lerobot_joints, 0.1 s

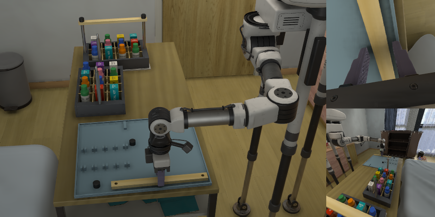R joints -89 88 93 92 -88 -87 -5, 644 369 29, 0 0 -100, -2 100 0, 38. Torso joints 627. Base. Camera 747 1297 959, -10 -81 -58, -99 12 0
{"j1.pos": -88.7, "j2.pos": 88.1, "j3.pos": 93.2, "j4.pos": 92.5, "j5.pos": -88.0, "j6.pos": -86.9, "j7.pos": -4.8, "grip.pos": 34, "t1.pos": 626.8, "forward.pos": 0.0, "left.pos": 0.0, "turn_left.pos": 0.0}

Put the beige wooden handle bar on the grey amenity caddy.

{"j1.pos": -88.5, "j2.pos": 87.8, "j3.pos": 93.4, "j4.pos": 92.3, "j5.pos": -87.7, "j6.pos": -86.7, "j7.pos": -4.8, "grip.pos": 34, "t1.pos": 626.8, "forward.pos": -0.2, "left.pos": 0.1, "turn_left.pos": 0.0}
